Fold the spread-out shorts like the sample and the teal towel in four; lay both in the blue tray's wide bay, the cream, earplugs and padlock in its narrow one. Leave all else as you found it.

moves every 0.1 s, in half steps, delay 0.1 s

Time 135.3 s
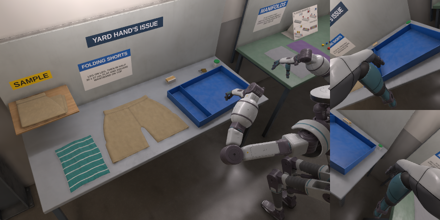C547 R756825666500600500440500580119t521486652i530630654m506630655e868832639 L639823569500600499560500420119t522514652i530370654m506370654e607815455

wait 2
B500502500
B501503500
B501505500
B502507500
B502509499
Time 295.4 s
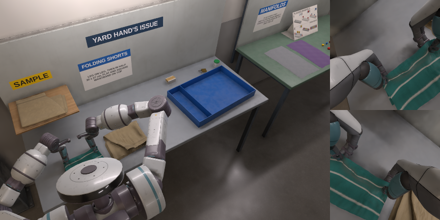C547 R389864497522589459449546573000t520551651i527570654m506568653e500765503 L347865474524589460535454419000t520450652i525431654m506434653e294824371

R489516518499500499500 L489516518497500500500
R492514515 L489512515
R495508510 L495508510
R497504503
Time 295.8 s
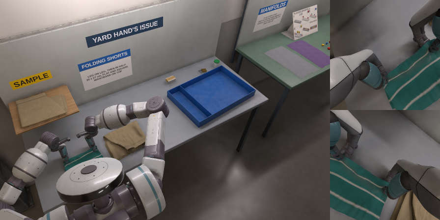C547 R387867501523588458449547572000t520551651i527570654m506568653e497767504 L345868477524588459535453419000t520450652i525431654m506434653e295825374

hold
hold
hold
R500498503t505525489i502481492m501493497 L499500501t505474489i503521492m500507497
R498498504503500503500t503513495i502489496m501497499 L497498503504500502500t503486495i503513495m500502498
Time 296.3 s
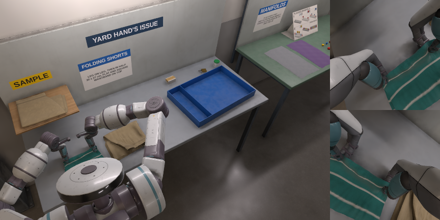C547 R387868501522588458449547572000t520551651i527570654m506568653e496767504 L345868477524588459535453419000t520450652i525431654m506434653e295825374

R498496504504500504500t502497501i502500500m500504501 L497496506506500503500t502502500i503500499m500495501
R497498503506500503500t501493502i501502501 L498496504506500503500t501504501i503499500m500496501
R498496504506500503500t500488502i501506501m500508501 L498496504506500503500t501509501i503495500m500493501
R497498506506500503500t500492502i501504501m500503501 L497498506506500503500t500508502i502496501m500496501
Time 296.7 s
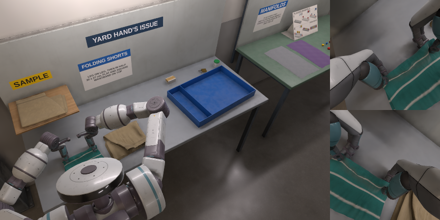C547 R386867502521589460448544573001t521549652i529570654m506571654e497767504 L344867478523590462536456418000t521451652i528431654m506430654e295825374

R497498506506500503500t500494501i501505500m500504501 L497498506506500503500t500507501i501494500m500494500
R497498506506500503500t500499500i500501500m499500500 L497498506506500503500t500502500i500498500m500498500
R497498506507500505500t500497500i500504500m500504500 L497498506506500503500t500504500i499496500m500496500
R497496506507500505500t500500499i499500500m500500499 L497496506507500505500t500501500i499499500m500499500
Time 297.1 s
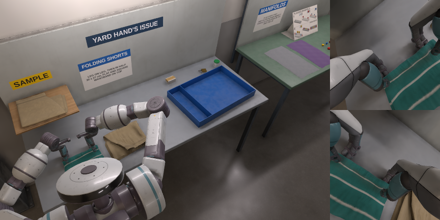C547 R386867503519591464447541575015t521540654i530575655m506575655e498767504 L344867479521591465537460416014t521460653i530425654m506425654e295825373

R497496506507500505500t500497500i500503500m500503500 L497496506508500503500t500504500i500496500m500496500e493494493
R497496506508500503500t500500499i500500499m500501500 L497496506510500505500t500501500i500499500m500499500
R497498506508500503500t500496500i500504500m500504500 L494498505510500505500t500504500i500495500m500496500
R495496507510500505500t500499500i500501500m500501500 L495498507507500505500t500501500i500499500m500499500
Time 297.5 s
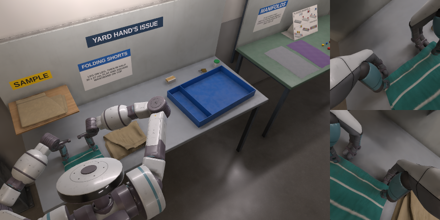C547 R385866504516593468446535577019t521538653i530577655m506578654e499767504 L343866481518594470538465414020t521462653i530422654m506422654e294824372

R497498508508500506500t500496500i500504500m500504500 L495498507507500505500t500505500i500495500m500495500
R497496506508500506500t500498500i500502500m500501500 L498496507507500505500t500501500i500499500m500499500
R497496503507500505500t500495500i500505500m500505500 L498496504510500505500t500505500i500496500m500496500
R499492501510500505500t500498500i500501500m500501500e504490499 L500494500510500505500t500501500i500499500m500499500
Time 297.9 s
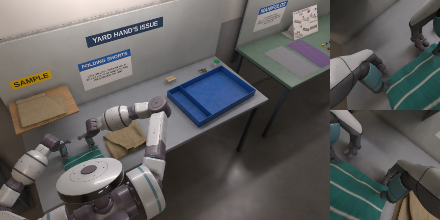C547 R384866506513596474445529579025t521535653i530581654m506581654e500766503 L342866483515596475539471413027t521466653i530418654m506418654e293824371

R500488500511500506500t500496500i500504500m500504500 L500488497511500506500t500505500i500496500m500495500
R503482497511500506500t500499500i500501500m500501500 L502480496511500506500t501501500i500499500m500499500
R504472496512500508500t500495500i500505500m500505500 L500470494512500508500t501504500i500496500m500496500
R507466496512500508500t500499500i500501500m500501500 L502468493512500508500t500501500i500499500m500499500
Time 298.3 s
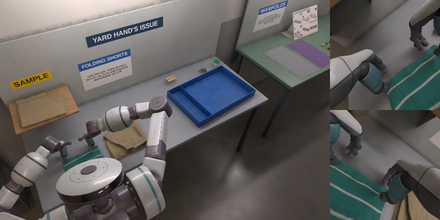C547 R384863506509598481444521580032t521532653i530584655m506584654e502765503 L342864483511598482540479411034t521469653i530415654m506415654e292824368

R507466493512500508500t500496500i500504500m500504500 L502466490512500508500t500504500i500496500m500496500e491486484
R506468489511500506500t500494500i500506500m500506500 L505468490511500506500t500507500i500493500m500493500e491486484
R509474486510500505500t501492500i500508500m500508500 L505472485510500505500t500508500i500493500m500493500
R513478482506500503500 L509480478506500503500i500495500
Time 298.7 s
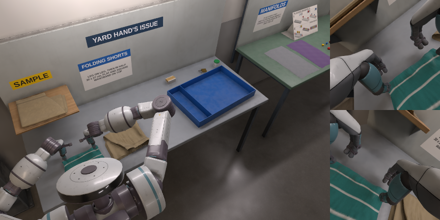C547 R385857505504599489444511582040t521528653i530588655m505589654e506762502 L342857481506599491541489409041t521473653i530411655m506411654e291822365

R518480472506500503500 L514480471506500503500
R521478464506500503500 L521480464504500502500t500501500
R526482457504500502500t500499500 L524482456504500502500
R529484454504500502500 L523484451503500503500
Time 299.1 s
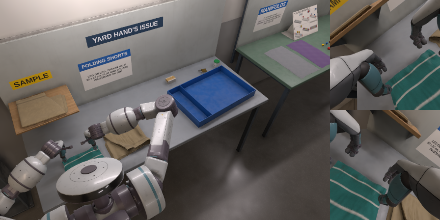C547 R388853500502600494443506582052t522522653i530594655m505594654e511761501 L345853476504600495541494409052t521478653i530406655m506406654e289821361

R529490454504500502500e521494494 L523488451504500504500e490494474
R527494456504500502500e520494495 L525494453504500502500e493494474
R526498460e519498497 L522500456
R526502460501500501500e516504496 L522504458500500500500
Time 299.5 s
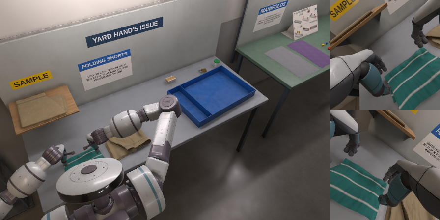C547 R394850491500600497443502582052t522522653i530594655m505594654e515761500 L349850467502600499541498409052t521479653i530406655m506406654e287821356

R524508461 L520508460
R524510461 L520510460
R526520460 L522520458500500500500
R521516464 L519516461
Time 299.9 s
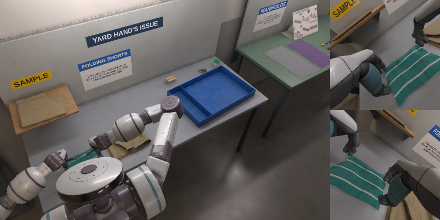C547 R399851483499600498443501582052t522522653i530594655m505594654e518762499 L353852458502600499541499409052t521479653i530406655m506406654e287821351

R515512475 L512512475
hold
L501500499
L500500500
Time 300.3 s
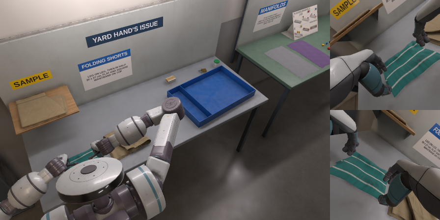C547 R402853478499600498443501582052t522522653i530594655m505594654e520764499 L356854453501600500541499409052t521479653i530406655m506406654e287823348

L500500500
R500504500503500500500 L501504499
R501512499503498500500 L503510497501498501500
R501520499503496500500t500501500i500499500m500499500 L506518495503496503500t500499500i500501500m500501500
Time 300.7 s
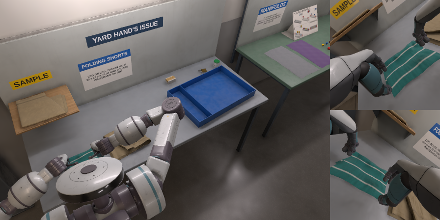C547 R402853479499600498443501582052t522522653i530594655m505594654e520764499 L356854453502600500541499409052t521479653i530406655m506406654e287823348

R503524500504496502500 L509524495503496503500
R503528500t500502500 L510528493503496503500t500498500
R503530497506498503500t500506500i500496500m500498500 L509530495504494504500t501494500i500503500m500502500
R501530499506496503500t499500500i500499500m501500500 L509532492504494504500t500499500i500501500m500501500
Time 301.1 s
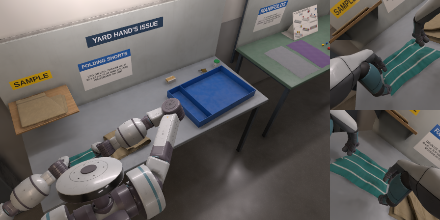C547 R402858479499600501442499581051t522523653i530593655m505593654e519767500 L358858452500600501544501410050t521478653i530407655m506407654e289826347

R503532497506496503500t500504500i500496500m500498500 L510534493506494503500t500495500i500503500m500502500
R503530500504496502500t500499500i500501500m500499500 L510532493506494503500t500501500i500500501m500501500
R503530497504496502500i500501500e499518501 L510528493504494502500i500499500
R501526499504496502500i500501500e499514501 L509526492503494503500i500499500e506512500
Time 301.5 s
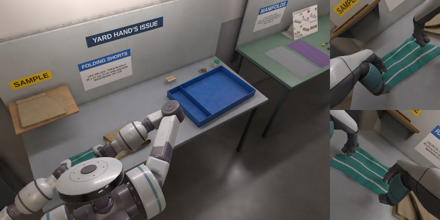C547 R403864478497600504440495580045t522526653i530590655m506592654e519772500 L359865451497600505548506412044t522474653i530409655m506409654e291831346

R501524499504498502500e500512503 L507522493503496503500i500500499
R501516501503498503500 L504516496i500501500
hold
R500502500
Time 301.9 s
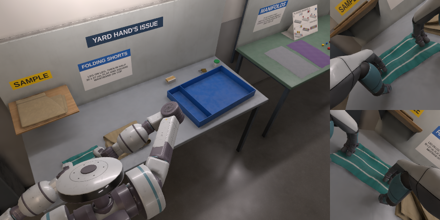C547 R403869478496600507438492578047t521525653i530592655m506592654e519775500 L361869450496600506550508414046t521475653i530409654m506409654e292833346

hold
L500500500
hold
R500502500 L501502501
R500504500 L500504500
